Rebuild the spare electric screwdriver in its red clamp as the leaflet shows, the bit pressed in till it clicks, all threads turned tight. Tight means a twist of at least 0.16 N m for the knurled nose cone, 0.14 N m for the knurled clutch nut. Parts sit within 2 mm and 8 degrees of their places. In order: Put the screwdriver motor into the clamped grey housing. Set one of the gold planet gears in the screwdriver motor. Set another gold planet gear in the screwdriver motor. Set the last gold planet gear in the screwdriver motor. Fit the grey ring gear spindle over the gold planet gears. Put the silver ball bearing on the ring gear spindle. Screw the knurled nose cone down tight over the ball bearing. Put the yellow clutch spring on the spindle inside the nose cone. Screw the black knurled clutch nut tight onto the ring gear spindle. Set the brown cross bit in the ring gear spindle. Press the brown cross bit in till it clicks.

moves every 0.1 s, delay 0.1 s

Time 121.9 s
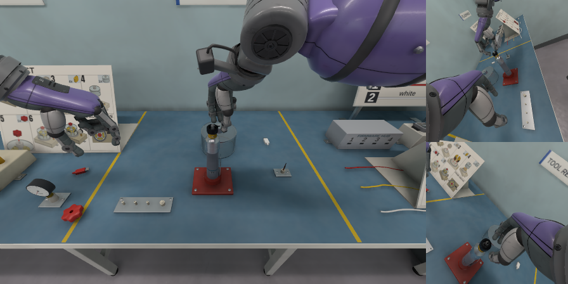C540 R502553330500600500467501594027t513525624i523567625m506567625r490540565e583509286 L441555313499600500412499452032t515486624i515421626m506456574r490460565e376524246 E500540

R478499491i500501500e483493506
R477499492t507502500e482493506
R485500483t510507500e492495502
R499500474t507509499e505495496
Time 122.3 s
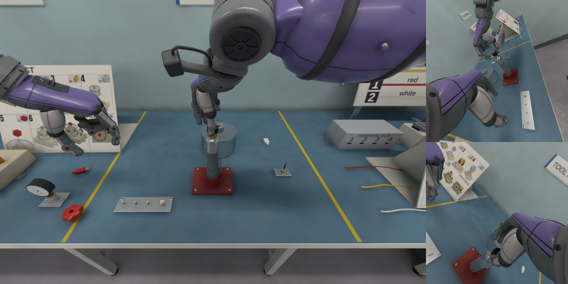C540 R494553327500600500466500594031t514522624i523568625m506568625r490540565e577507288 L441554313499600500412500452032t515486624i515421626m506456574r490460565e376524246 E500540

R515500485t501502500e516499492
R524500504t498500500e521504491
R531501510e525507489
R531502509m499491498e524506488
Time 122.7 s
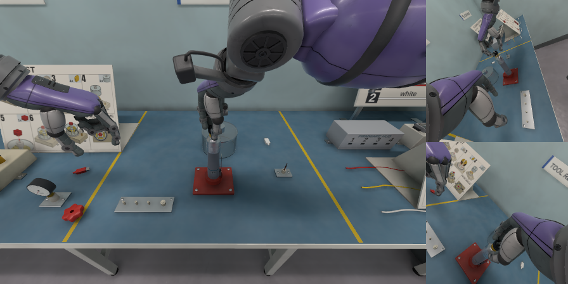C540 R502553324500600501466499594032t516526624i525574626m507573626r490540565e585507284 L441555313500600500412500452032t515486624i515421626m506456574r490460565e376524246 E500540

R514502517m499493499
R492500524i499491499m500499500
R480500514i500498500
R479501497
